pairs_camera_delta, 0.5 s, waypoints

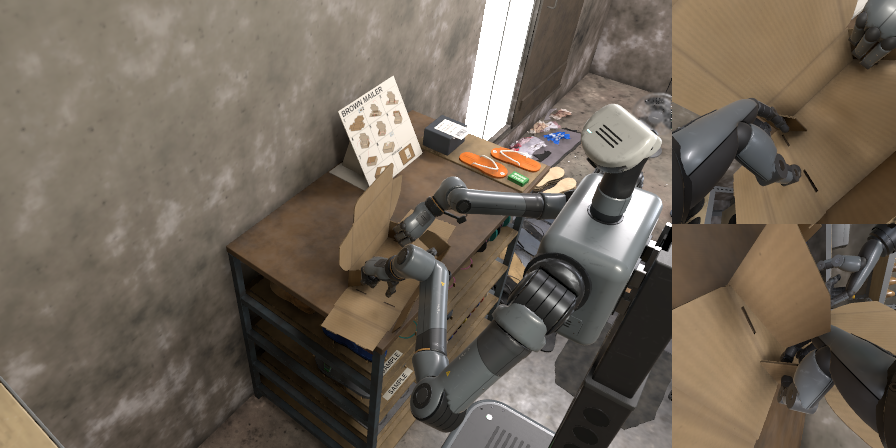R 191 40 1760, -55 31 78, -53 58 -61, 0, tips 13 31 107, 24 45 105, 6 46 64, -14 43 56. L 116 169 1577, -2 71 71, 75 48 -46, 35, tips 17 -12 123, 27 -83 124, 6 -44 74, -13 -40 66. Base. Camera 1249, 0 -73 -68

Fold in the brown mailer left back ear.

R: position x=+1 y=+13 z=+11 rotation rx=-1.0 ry=+0.3 rz=-0.5 thumb thumb_x=+7 thumb_y=+18 thumb_z=-7 index index_x=-1 index_y=-9 index_z=-6 middle middle_x=+0 middle_y=-1 middle_z=+0 ring ring_x=+0 ring_y=+0 ring_z=+1 | L: position x=-13 y=-28 z=+37 rotation rx=+3.1 ry=-3.1 rz=+3.2 grip=+16 thumb thumb_x=+0 thumb_y=+9 thumb_z=+0 index index_x=+1 index_y=-15 index_z=-2 middle middle_x=+0 middle_y=+0 middle_z=+1 ring ring_x=+0 ring_y=+0 ring_z=+1 | base forward=+0 left=+0 turn_left=+0.0
